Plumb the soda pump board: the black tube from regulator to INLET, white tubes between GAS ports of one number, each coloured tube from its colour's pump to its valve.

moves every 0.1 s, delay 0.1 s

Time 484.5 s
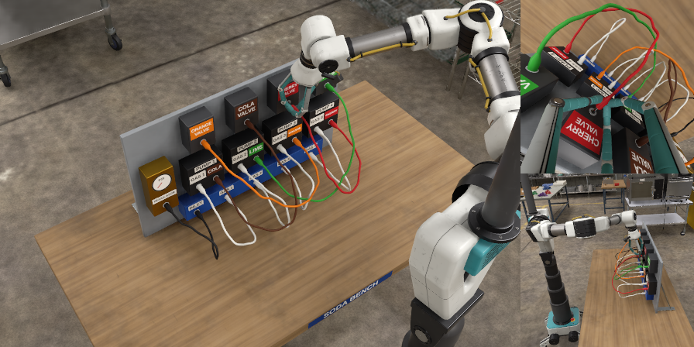C546 R520789585483597517428500430007t500484698i502505696m493503697e623705558

R494498507
R493498508i477464480m527471481
R494498507
R495498505
hold
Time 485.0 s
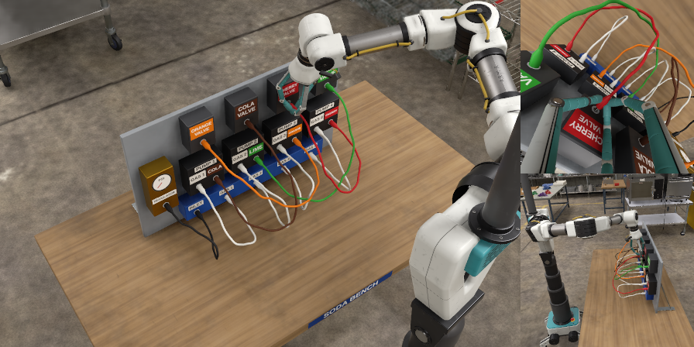C546 R519788587484597517428500430006t500484698i503505696m494503697e621705558

Ri476465480m525471481
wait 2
R499499501t500525490i485486492m514486492
R501499499502500501500t500499500i500500501m501500500
R502500498504501504500i501500500m499500500
R504501496508502507500t500498500i501499500m499500500
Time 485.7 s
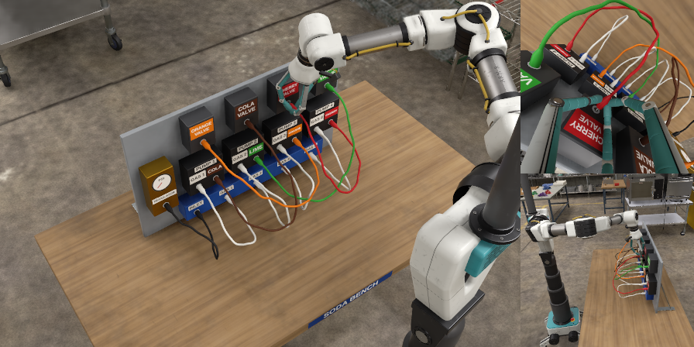C546 R519789587484597517428500430008t500483698i504506697m494504697e621706558

R506502493513503512500i500499499
R508502491518504517500m499499500
R509503489521505520500
R509504488523505522500t500501500i501497500m500497499e539526502
R509504487523505522500t500502500
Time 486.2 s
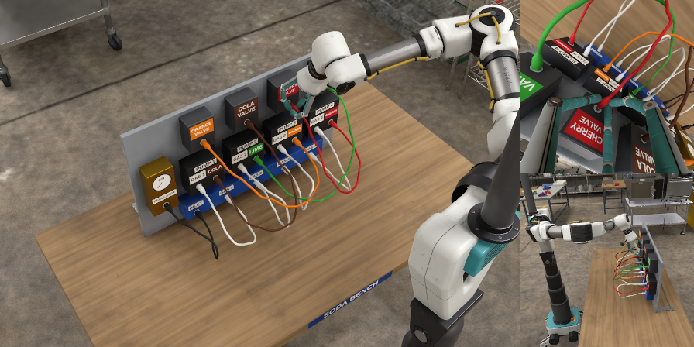C546 R520789587470589536425502434013t500481698i504508697m492506698e632709559

R509505487524505522500t500504500
R509505488525505522500i500497499m503496498
R508506488526505522500m503495498
R508507489526505522500m504495498
R507507489526505521500
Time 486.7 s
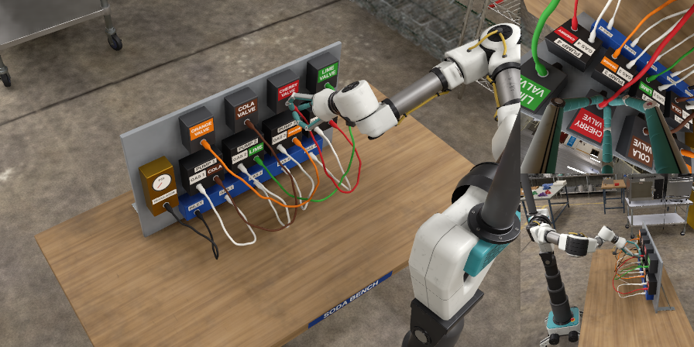C546 R522789585453561564420501440011t500485698i506506697m490506698e641723559

R506507490524504519500m505496498e493539499
R505506491520503515500e489532498
R503504493514502510500i499498499m504498499e492520499
hold
Ri498498499
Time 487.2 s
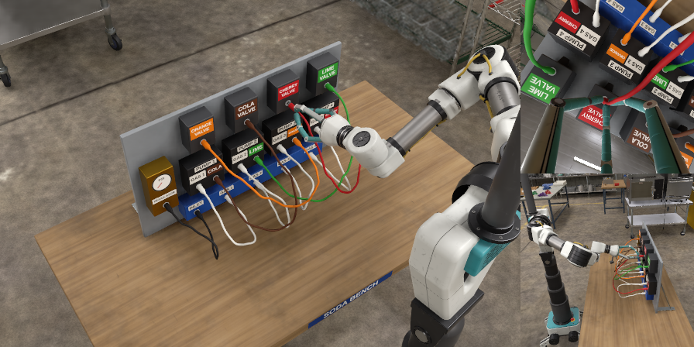C546 R523789583447528580417501444008t500485698i506506697m493502696e639737559

Rm503500499
hold
hold
Rt500502502i502498503m496504503
R500499499t500502501i502499503
R499499500t500503501i500498502m496504502
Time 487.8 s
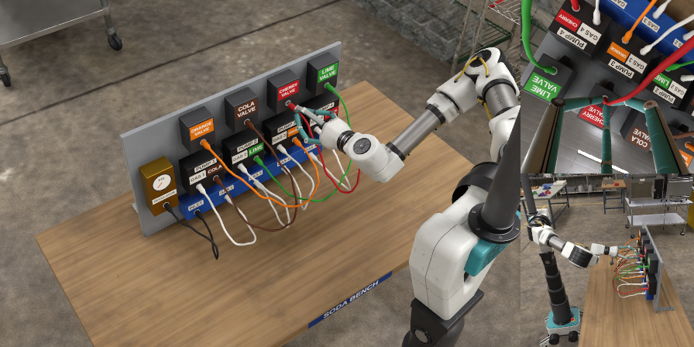C546 R523789583446524581417501445008t500485699i506506698m492503697e638738559

Rt500505500i496498500
R498498500t500505500i495497500
R499498500t500506500i495497500
R499498500t500502499i498499499m501500500
Rt500508497i490494495m509495497
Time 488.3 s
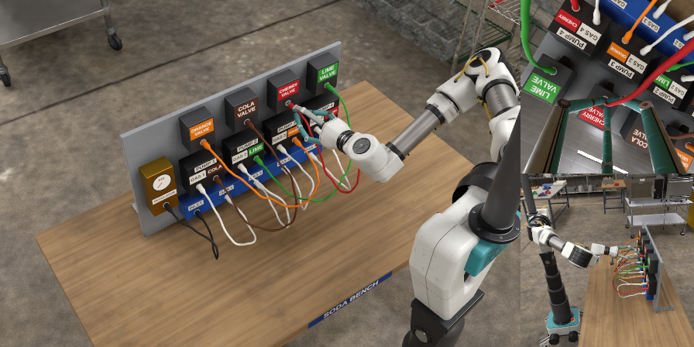C546 R523790583447524581417501445007t500491700i505504700m488507699e638738559

Rt500514494i482489491m517490493
Rt500518493i478486489m520488491
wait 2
R499498501t500520492i475484487m522487490
R498497502t500524489i470481483m527484486
R495497505t500525489i469481483m528483486
R493497509
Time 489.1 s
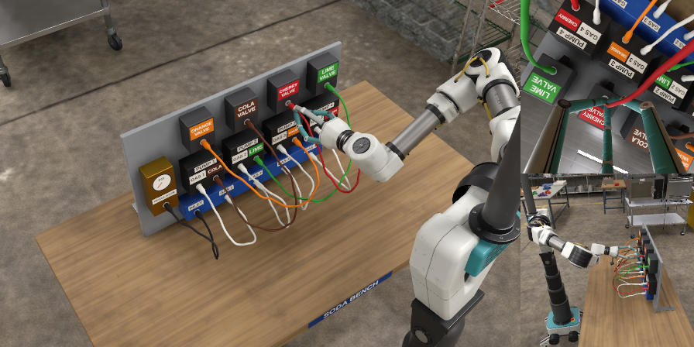C546 R523789584446524581417501445002t500492699i504504699m492505698e638738559

R490498513m527483486
R488498516
R486498519
R485498520
R489497515
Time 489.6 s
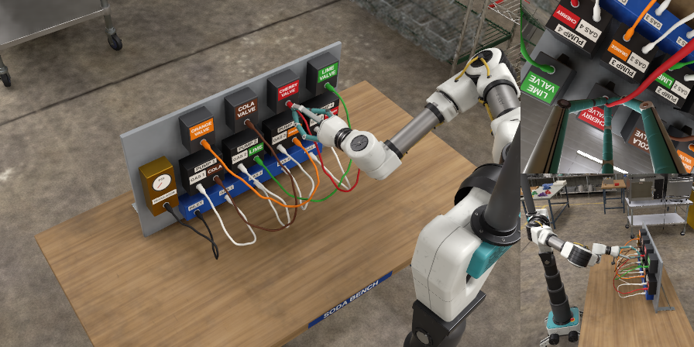C546 R521789586446524581417501445002t500493699i505504699m493505698e637738559

R491497514
R493497510
R496498506e501497500
R498498503e502498500
R499498501e502498500
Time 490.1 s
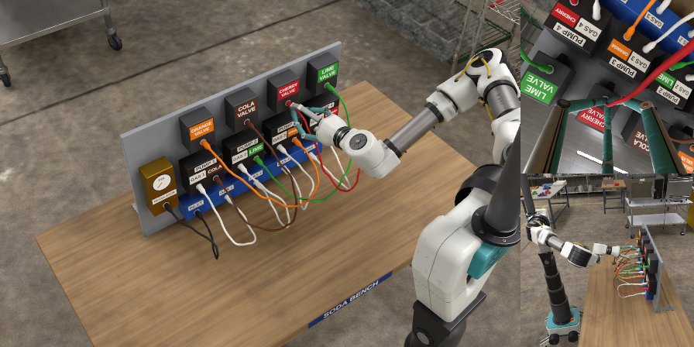C546 R521789586446525581417501444002t500492699i505504699m493505698e637738559

R499497501e503498500
R499497501e503498500
hold
hold
hold
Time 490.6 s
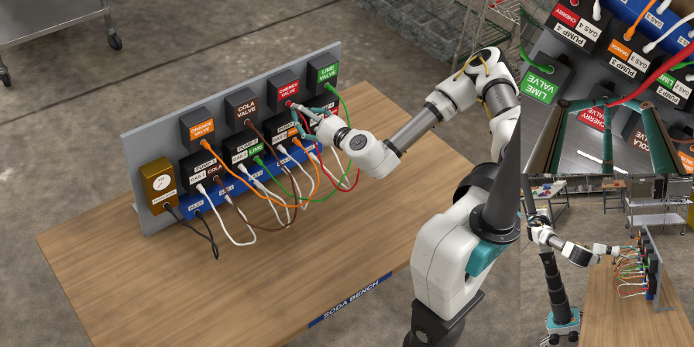C546 R521789586446524581417501445002t500492699i505504699m493505698e637738559

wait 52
Ri469481483
hold
hold
hold
hold
hold
hold
hold
hold
hold
hold
hold
hold
hold
hold
hold
hold
hold
hold
hold
hold
hold
hold
hold
hold
hold
hold
hold
hold
R498498502t500521491i473483485m523485488
Rt500506496i490493493m508494495
Rt500488500i511505500m491504501
R500497500t500482501i518509501m484508502
R505495492t500481502i520511502m482509503
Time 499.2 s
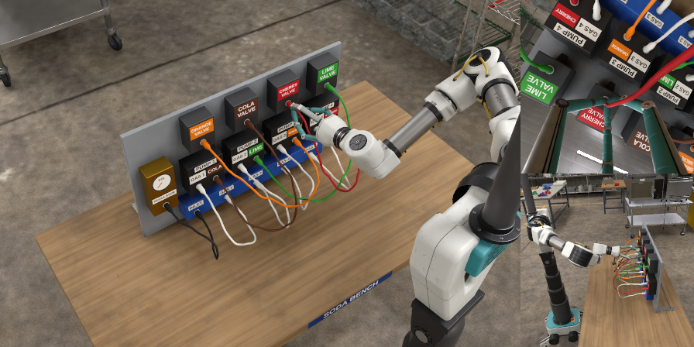C546 R521789586446524581417501445005t500490697i506504698m492506696e637738559

R512492481t500492501i511506501m491505501
R519487469499502499500t500499500i502501500m498501500
R524483462497504497500e504495500
R522481463492510491500e490490502
R517481468488514486500e475484503
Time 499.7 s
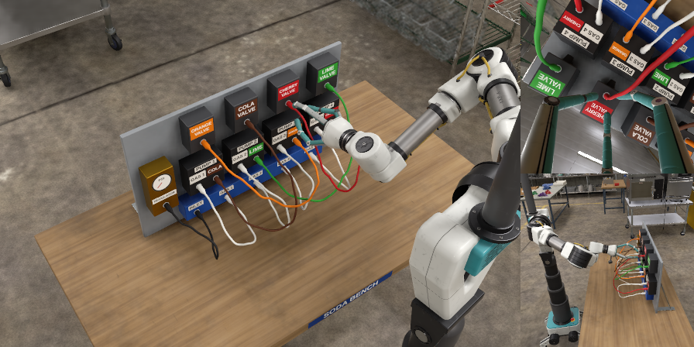C546 R526786580448526581416501446041t500473699i523513700m477514699e639738559

R512482473486517481500
R509484477484517478500
R509483479483514477500
R509482480481512477500
R510481481478507477500
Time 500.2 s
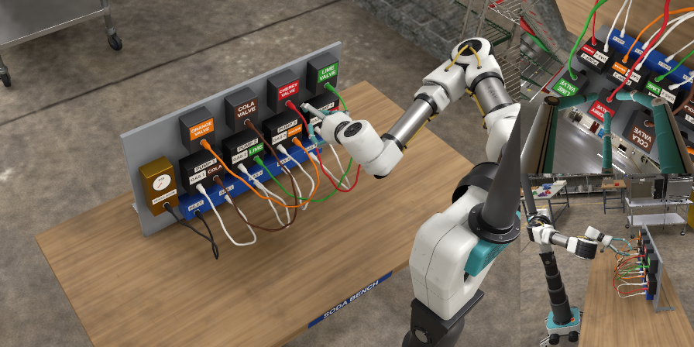C546 R532781570473550582408512462041t500473699i523513700m477514699e626731560

R511480481474503478500
R512478482469498481500e516439497
R514477483464495485500e529442496
R515475483462493491500e542454496
R516476482461492496500
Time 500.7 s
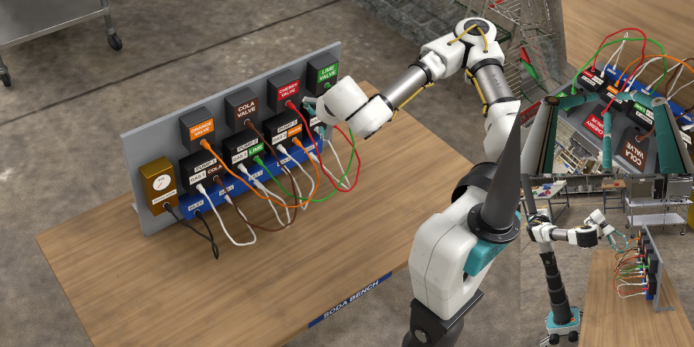C546 R538776562493580559412523459041t500473699i523513700m477514699e624714560

R515476483465493500500
R514475483471494502500
R512476483480497502500
R510478484489498501500
R506485488
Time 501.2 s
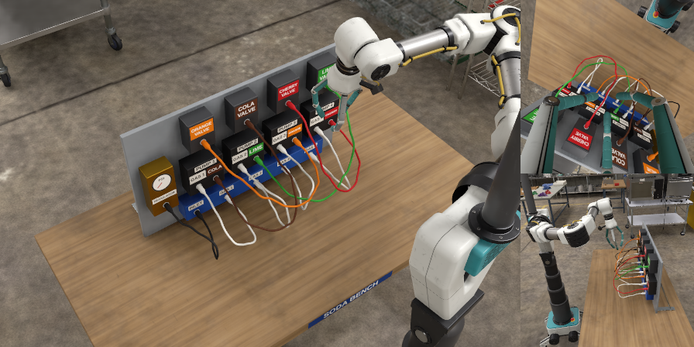C546 R543768554491598519416502445041t500473699i523513700m477513699e639708558

hold
R501496496
hold
hold
hold
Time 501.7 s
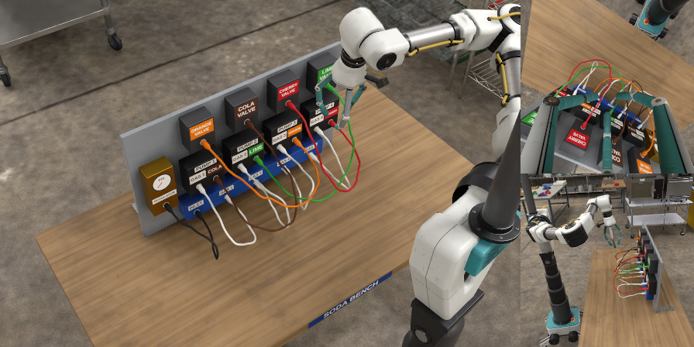C546 R545765551490598515417500445041t500473699i523513700m477513699e640707558

R504503502502501501500t500505500i496498500m504498500
R508508506504501502500
R512516512507500505500i497498500m504498500
R513522518511498507500t500506499i492495498m507496498
R509526523515495509500t500500501i499500500m501499500
R504527525519493510500t500499501
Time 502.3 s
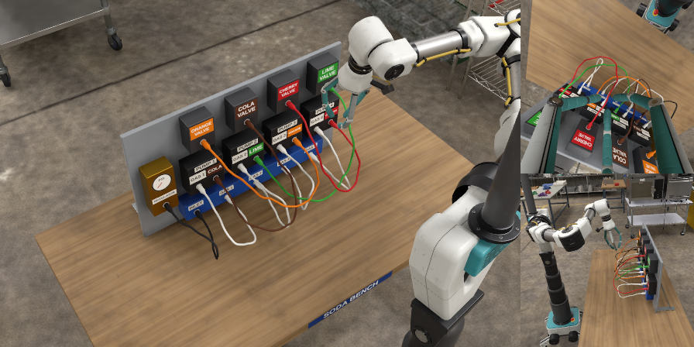C546 R548770556485596523417500444024t500481699i515509698m484509698e646711557

R498527525521491509500i504502501
R493525523523490509500
R490524522523489507500i501500500e517523498
R489524522524488506500
R489524522524488504500
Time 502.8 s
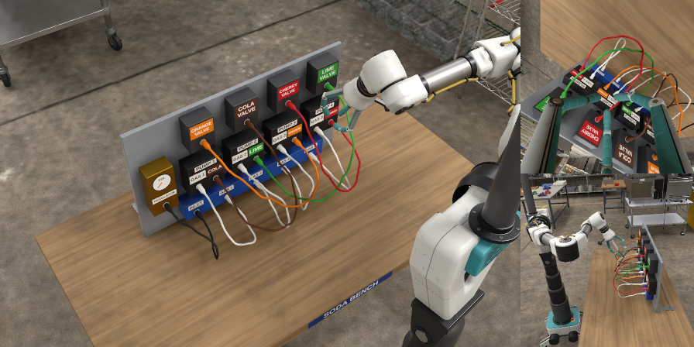C546 R546780568471584546424509436030t500479700i519511699m482510699e655721556

R490526522524488503500
R492529522524488501500
R494532523524488500500
R495536523524487499500
R496541523524488499500
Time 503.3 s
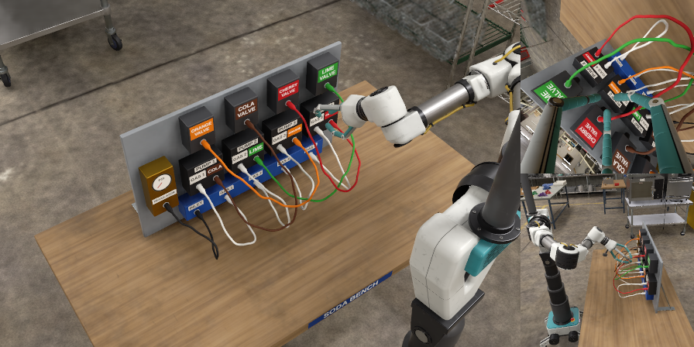C546 R542790579461566564435530430030t500479700i519511699m482510699e657730556

R495548521524488499500e502529496
R493555519523489499500e497528498
R490559515520489501500
R487561511517490503500
R483559506514492506500
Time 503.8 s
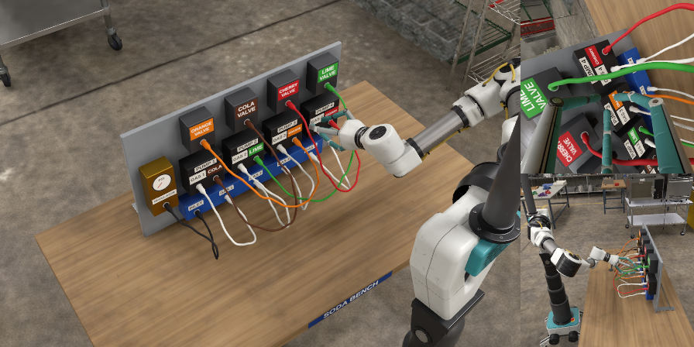C546 R539809588452546575446551434030t500479700i519511699m482510699e655742555

R479554503511494508500e475536497
R477544500507495511500e474531497
R476532498503497512500e477525497
R480520497500498511500
R485510497499499509500
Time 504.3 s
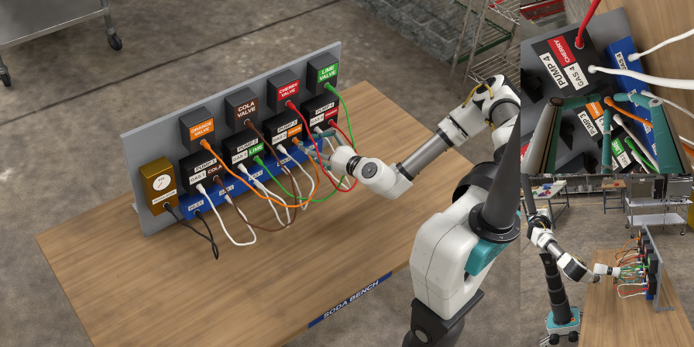C546 R530827590442530576444553436030t500479700i519511699m482510699e646755554

hold
R496500498
R498498498
hold
hold
hold
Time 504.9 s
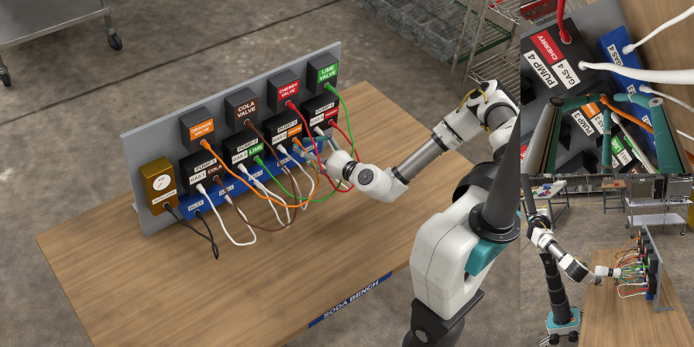C546 R527829590440527575441548435030t500479700i519511699m482510699e643759553

R499498500t500506499i496498500m504498500
hold
R499498501t500506499i496498500
Rt500504500i496498500m503498500
Rt500504500i496498500m503498500
Rt500504500i496498500m503498500
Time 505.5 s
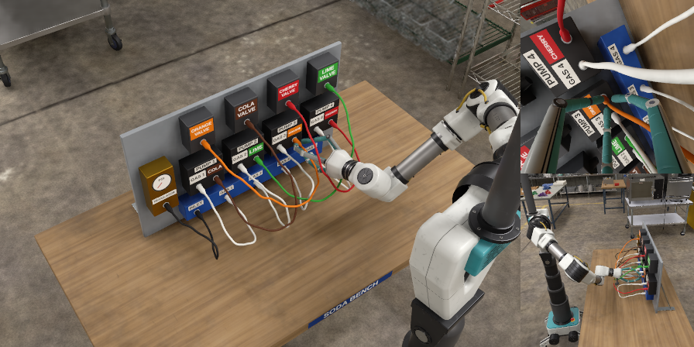C546 R527829590440527575441548435016t500487699i513508699m487508699e643759554

Rt500504500i496498500m503498500
Rt500499500i496497500m503498500
Rt500498500i496497500m503498500
Ri500499500m504498500
R499499499m500501500
Rt500505498i493496497m505497498
Rt500508497i489494495m509495496
Rt500508498i488494496m510495496
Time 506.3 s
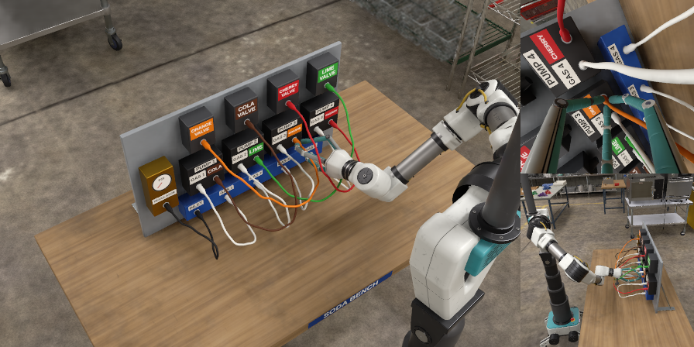C546 R527829591440527575441548435008t500489699i508504699m492505699e642759554

Rt500509497i487493495m511494495
Rt500510497i485492494m513493495
Rt500512496i482490492m516491493
R499498500t500517494i477487489m522488490
R498498502t500518493i475486488m523487489
R497497503i475486487m524486488
R496498505t500520491i472484485m527484486
R495498507t500523490i469482483m529482484
R494498508i468482483m530482484
